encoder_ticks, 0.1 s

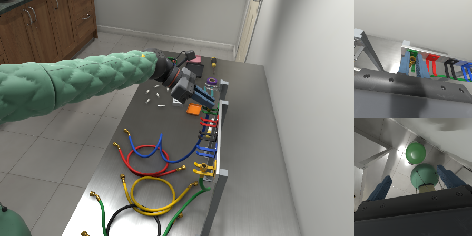R joints 141 -3 -144 113 -34 37 -121, 637 77 213, 0 0 -100, 0 -100 0, 110. L joints 108 6 96 110 141 62 90, 551 939 363, 58 66 -47, 75 -66 1, 16. Torso joints 676. Camera 1024 476 818, -63 46 -63, 53 84 9
3649,2018,405,3330,1659,2473,666,110,3281,2115,3136,3301,3648,2753,3074,16,676

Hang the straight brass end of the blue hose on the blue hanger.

3650,2017,406,3330,1659,2472,667,110,3282,2105,3132,3330,3654,2769,3059,0,676
